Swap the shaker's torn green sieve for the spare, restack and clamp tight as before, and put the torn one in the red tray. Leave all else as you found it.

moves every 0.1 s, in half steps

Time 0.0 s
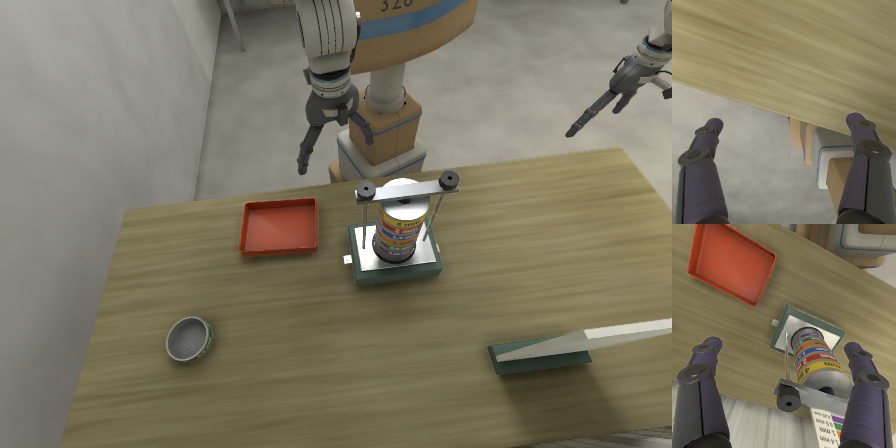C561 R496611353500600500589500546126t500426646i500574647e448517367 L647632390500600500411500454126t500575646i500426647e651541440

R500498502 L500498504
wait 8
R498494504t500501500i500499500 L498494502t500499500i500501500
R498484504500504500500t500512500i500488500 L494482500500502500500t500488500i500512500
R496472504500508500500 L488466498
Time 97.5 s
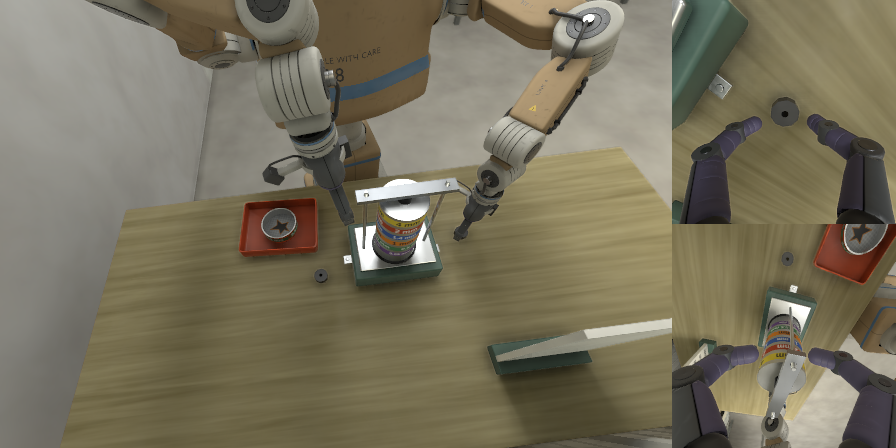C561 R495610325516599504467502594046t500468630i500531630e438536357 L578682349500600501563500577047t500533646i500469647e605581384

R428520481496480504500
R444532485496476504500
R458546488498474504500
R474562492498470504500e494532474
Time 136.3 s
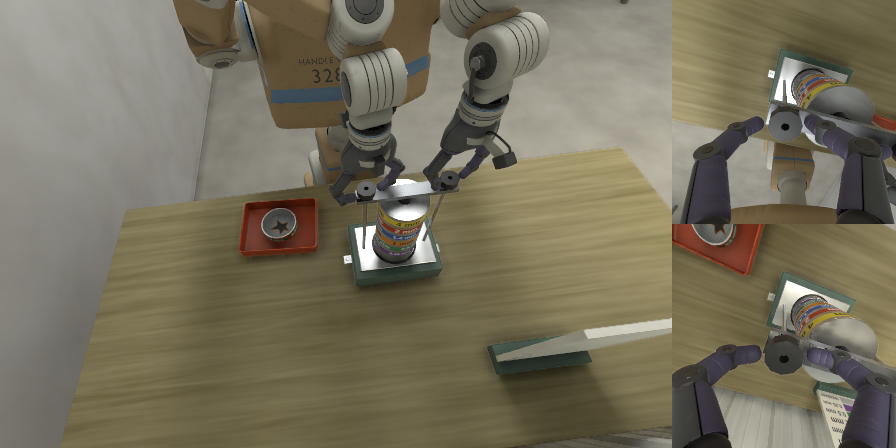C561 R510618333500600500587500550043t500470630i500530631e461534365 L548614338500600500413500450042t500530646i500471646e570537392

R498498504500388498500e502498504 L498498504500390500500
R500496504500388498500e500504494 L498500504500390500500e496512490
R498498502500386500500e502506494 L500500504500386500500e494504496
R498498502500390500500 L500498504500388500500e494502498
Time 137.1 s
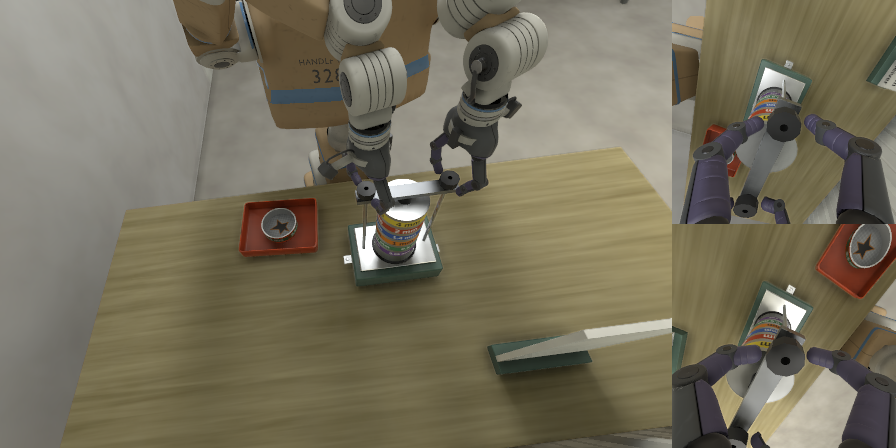C561 R510619333500600500441500580042t500471630i500530631e461533366 L548614338500600500559500419042t500530646i500471646e571540391

R500498504500386500500e504504498 L498498504500386500500e496502498
R500498502500386500500e504504496 L498498504500386500500e496502498
R498498502500386500500e504504498 L500498504500386500500e496504496
R498498502500388500500e502502498 L500498504500388500500e498506496
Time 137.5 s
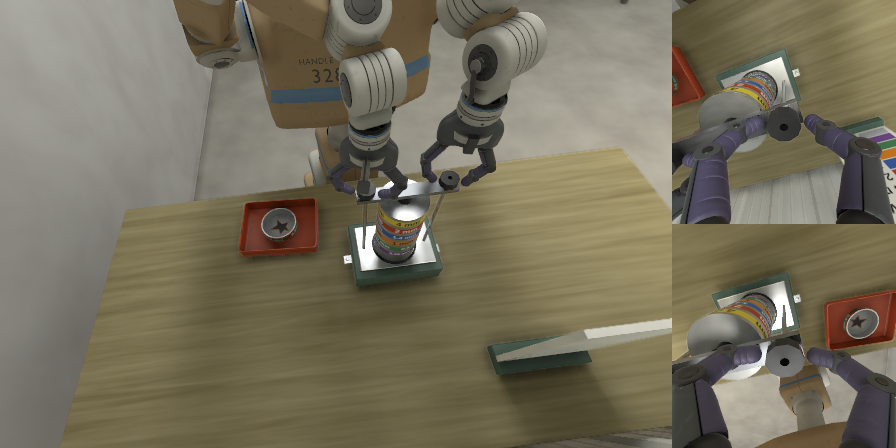C561 R510619333500600500400500508042t500471630i500530631e461533366 L548614338500600500600500492042t500530646i500471646e570539391

R500498504500386500500e502502498 L500498504500386500500e498506498
R500498504500388500500e502504498 L500498502500388500500e496504498
R500498502500388500500e502504498 L500498504500388500500e496506496
R498496502500386500500t500506500i500493500 L500498504500386500500t500495500i500505500e498504498
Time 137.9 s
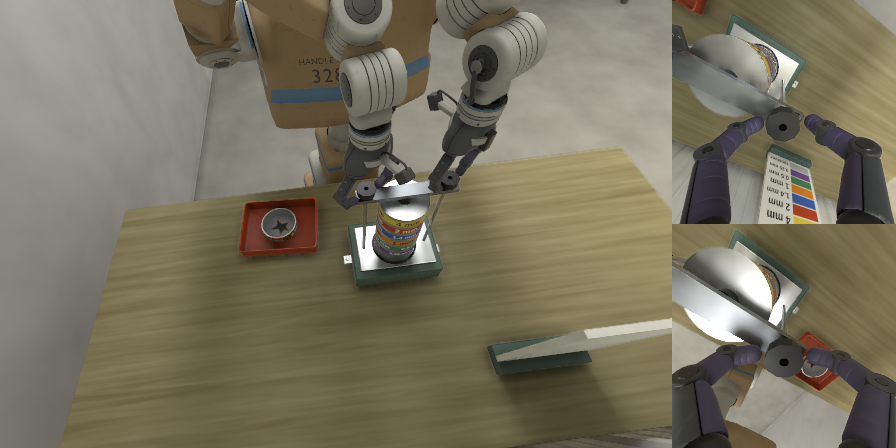C561 R510619333500600500429500430042t500471630i500530631e461533366 L548614338500600500572500570042t500530646i500471646e570540390

R498498502500388500500i500489500e502502500 L500498502500388500500t500498500i500504500e498502498
R500498504500398500500i500494500 L500498504500396500500t500489497i500517495e498502498
R500498502500434500500t500503500i500494500 L500500504500434500500t500496500i500505500
Rt500501498i500495497 L500498504498476500500t500496501i500499501
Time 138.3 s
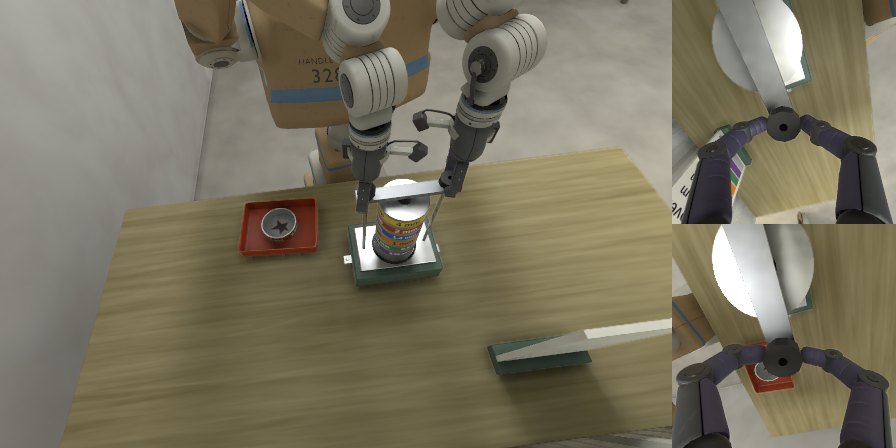C561 R510619333500600500480500402031t500475631i500523632e462532367 L548615338500600501520500598030t500523645i500477645e570540390

Rt500507496i500485492 Lt500496499i500509498
Rt500513492i500477485 L500498504500500500500t500485494i500525490
Rt500514492i500476485 Lt500476489i500539481
Rt500516493i500476487 Lt500476489i500538480
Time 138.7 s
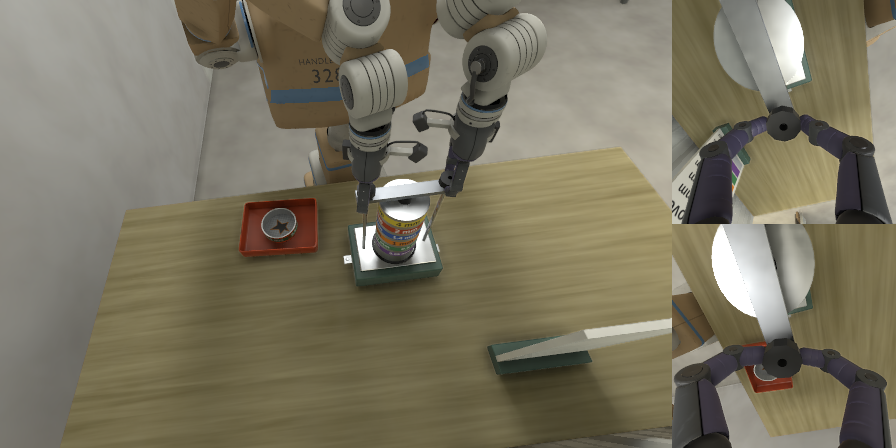C561 R510619333500600500481500402027t500477629i500520629e462532367 L548615338500600500519500598027t500522645i500478646e571540390

Rt500515494i500478488 L500498504t500475488i500538480
Rt500513494i500478489
R500494504t500512494i500479489 Lt500475489
Rt500511495i500480490
Ri500482491
Rt500510495i500483491
Rt500509496i500483492
Ri500484492
R500496504500524500500t500508496 L500498504500524500500
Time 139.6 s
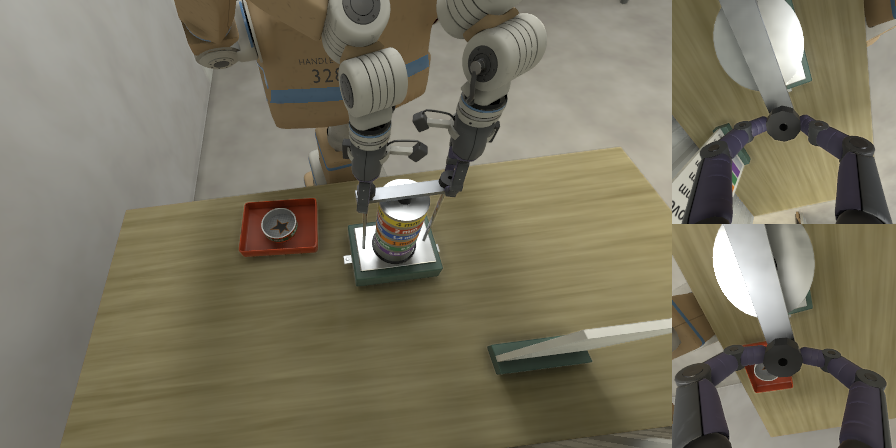C561 R510619333500600500481500402027t500477630i500521631e461532367 L548615338500600500519500598027t500521645i500478645e571540390

R500496504500566500500i500485493 L500498504500566500500
R500496504500594500500 L500498504500596500500
R500496504500604500500 L500498504500604500500
R500496504500606500500 L500498504500604500500
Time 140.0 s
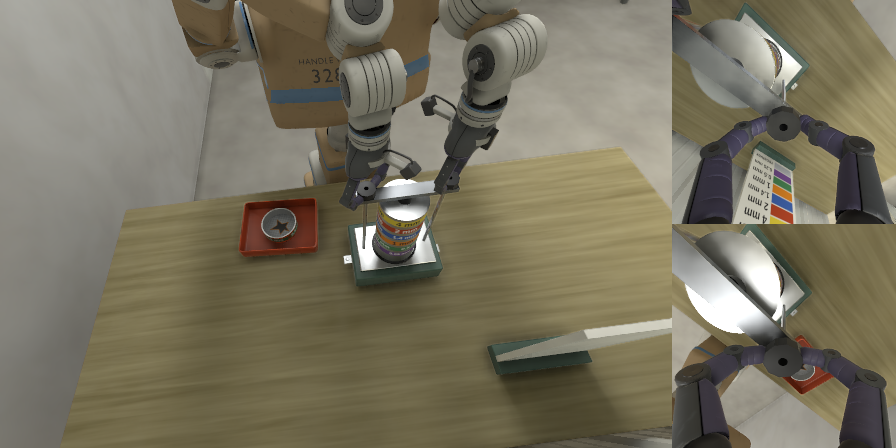C561 R510619333500600500428500430028t500477630i500521631e461534364 L548615338500600500573500569027t500521645i500478645e570537392

R500496504500610500500 L500498504500608500500
R502496504500610500500 L500498504500608500500
R502496504498608500500 L500498504500606500500e494498504
R502496504500606500500 L500498504500604500500e498504498
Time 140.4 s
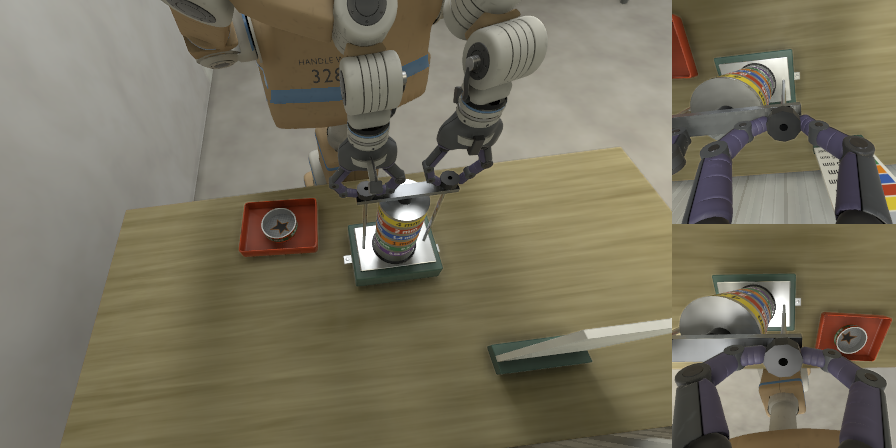C561 R509619333500600500400500504028t500477630i500521631e460538360 L548615338500600500600500495027t500522645i500478645e569535395

R502496504500606500500e508516490 L500498506500604500500
R502496502500608500500e510508498 L500498504500606500500e498504496
R502496502500608500500e510504500 L500498506500606500500e500508492
R502496502500608500500e508504502 L500498506500606500500e500506494
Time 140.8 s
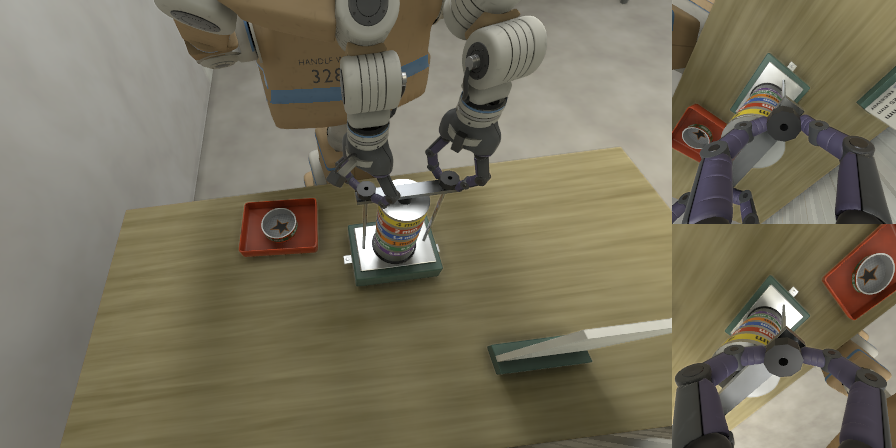C561 R509619333500600500434500575028t500477630i500521631e460540359 L548615338500600500566500425026t500522645i500479645e569535395

R502496502500608500500e508502502 L502498504500606500500e498506496
R502496502500606500500e508502502 L502498504500606500500
R502496502500606500500e508504500 L502498504500604500500e498504496
R502496500500608500500e508504500 L502498504500604500500e500508492
